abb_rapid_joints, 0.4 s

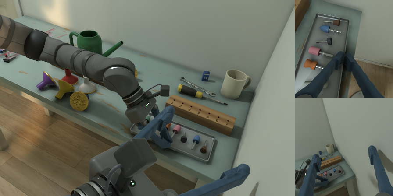R joints 15 76 -27 137 6 -38 -91, 555 -266 1096, 94 34 -11, 33 -94 -4, 124. L joints 50 18 -64 86 -156 67 -5, 637 -53 822, 45 -46 -77, -71 -70 0, 2. Camera 380 -441 1359, 33 71 -63, 93 -37 7
T_ROB_R: MoveAbsJ [14.6,75.9,-27.4,137.0,5.7,-38.3,-90.8], vmax, fine, tool0;
T_ROB_R: g_MoveTo 124.0;
T_ROB_L: MoveAbsJ [50.0,17.9,-64.3,85.7,-155.6,66.9,-4.6], vmax, fine, tool0;
T_ROB_L: g_MoveTo 1.7;

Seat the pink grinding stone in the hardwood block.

T_ROB_R: MoveAbsJ [14.6,75.9,-27.5,137.0,5.8,-38.5,-90.8], vmax, fine, tool0;
T_ROB_L: MoveAbsJ [47.7,23.6,-64.3,94.1,-157.0,68.4,-2.6], vmax, fine, tool0;
T_ROB_L: g_MoveTo 0.0;
